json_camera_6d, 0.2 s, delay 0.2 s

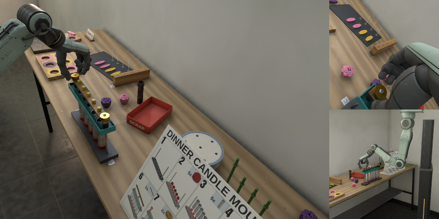R -344 -141 894, -10 78 61, 51 -49 71, 45, tips 19 24 148, 31 88 150, 8 88 149, -13 48 79. Base. Camera 689, 11 -78 -61
{"arm": {"position": [-0.344, -0.141, 0.894], "rotation": [-0.852, -0.388, 0.350, 0.512, -0.487, 0.707], "gripper": 0.045, "thumb": [0.019, 0.024, 0.148], "index": [0.031, 0.088, 0.150], "middle": [0.008, 0.088, 0.149], "ring": [-0.013, 0.048, 0.079]}, "base": [0.000, 0.000, 0.000]}

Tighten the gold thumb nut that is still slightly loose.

{"arm": {"position": [-0.344, -0.136, 0.898], "rotation": [-0.979, -0.193, 0.069, 0.173, -0.594, 0.785], "gripper": 0.034, "thumb": [0.019, 0.029, 0.148], "index": [0.031, 0.082, 0.150], "middle": [0.008, 0.083, 0.149], "ring": [-0.013, 0.049, 0.079]}, "base": [0.000, 0.000, 0.000]}
